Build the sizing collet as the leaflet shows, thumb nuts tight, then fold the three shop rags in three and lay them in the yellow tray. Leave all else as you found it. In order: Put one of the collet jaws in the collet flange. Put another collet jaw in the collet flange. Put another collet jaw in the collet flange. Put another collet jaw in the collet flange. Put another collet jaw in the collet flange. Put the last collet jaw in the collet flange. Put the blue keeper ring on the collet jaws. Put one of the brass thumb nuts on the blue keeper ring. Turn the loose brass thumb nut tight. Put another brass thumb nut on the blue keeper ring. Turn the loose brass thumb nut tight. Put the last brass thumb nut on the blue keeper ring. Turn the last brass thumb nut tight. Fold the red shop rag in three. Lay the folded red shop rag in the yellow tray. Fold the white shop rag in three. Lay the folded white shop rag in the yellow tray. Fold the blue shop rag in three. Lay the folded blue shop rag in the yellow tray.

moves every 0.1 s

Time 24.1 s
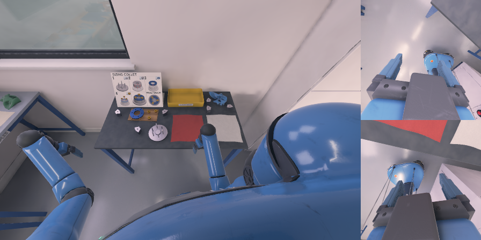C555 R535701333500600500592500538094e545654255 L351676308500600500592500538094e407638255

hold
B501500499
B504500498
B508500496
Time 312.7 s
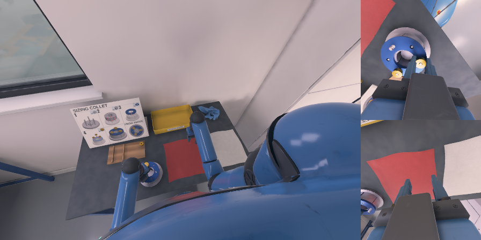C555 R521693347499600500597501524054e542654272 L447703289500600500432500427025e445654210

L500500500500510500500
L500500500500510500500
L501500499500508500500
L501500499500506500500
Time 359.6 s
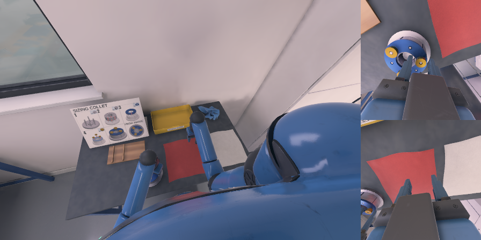C555 R521693347499600500597501524054e542654272 L463701298498600500596502471042e445654221

L500500499501447500500
L500500499500451499500
L501500500500470499500
L500499500500490500500
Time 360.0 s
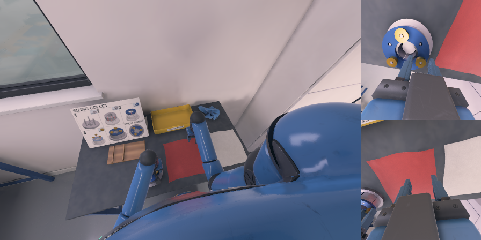C555 R521693347499600500597501524054e542654272 L463701298499600500596501528042e445654221

hold
L500500500
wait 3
L500500500500500500496
hold
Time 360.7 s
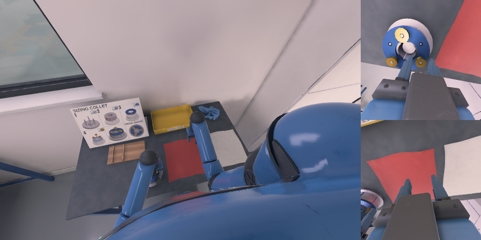C555 R521693347499600500597501524054e542654272 L463701298499600500596501528042e445654221

hold
L500499500500500500496
hold
L500500500500500500496
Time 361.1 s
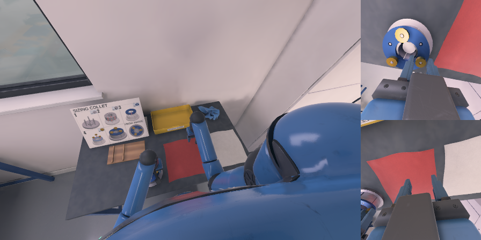C555 R521693347499600500597501524054e542654272 L463701298499600500596501528032e445654221

hold
L500500500500500500496
hold
L500499499500500500496
hold
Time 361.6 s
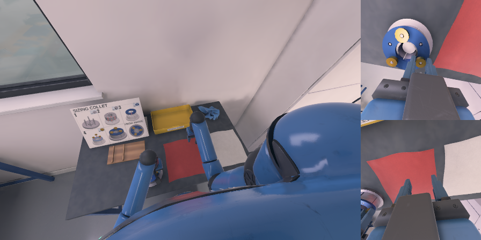C555 R521693347499600500597501524054e542654272 L463701298499600500596501528027e445654221

hold
hold
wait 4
L500499500500509500500
L500500500500525500500
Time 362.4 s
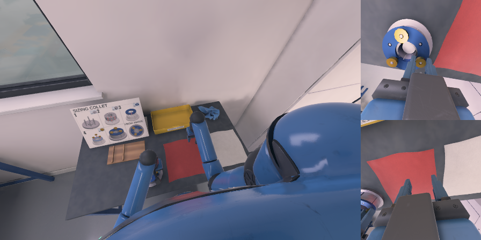C555 R521693347499600500597501524054e542654272 L463701298499600500596501526027e445654221

L500500500500536500500
L500500500500538500500
L500500500500538500500
L500500499500539500500
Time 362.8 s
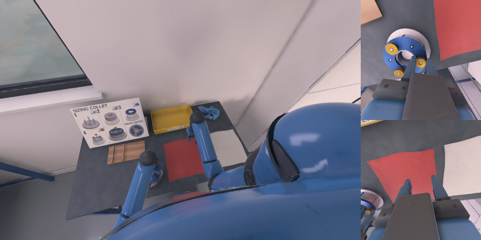C555 R521693347499600500597501524054e542654272 L463701298499600501594501467027e445654221

L500500499500539500500
L500500500500539500500
L500500500500538501500
L500500500500538501500
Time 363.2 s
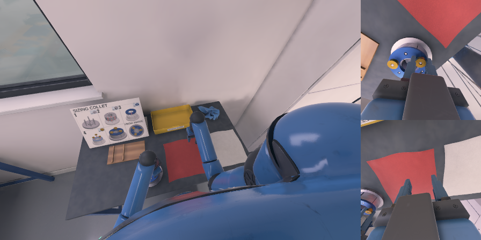C555 R521693347499600500597501524054e542654272 L463701298499600501559501419027e445654220

L500499500500539500500
L500499500500539500500
L500500500500539500500
L500500500500539500500
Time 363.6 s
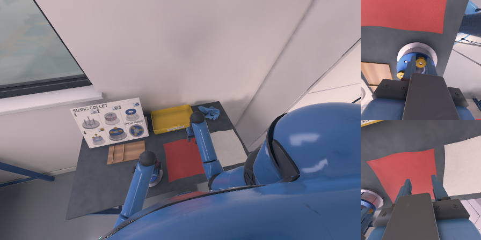C555 R521693347499600500597501524054e542654272 L463701298500600501503501400027e445654220

L500499500500538501500
L500499500500538501500
L500499500500539500500
L500500500500539500500
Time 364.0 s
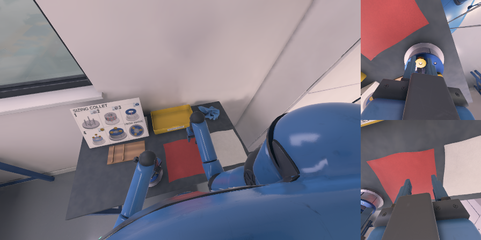C555 R521693347499600500597501524054e542654272 L463701298500600501446501416027e445654220

L500500500500539500500
L500500500500539500500
L500500500500538500500
L500499500500529500500
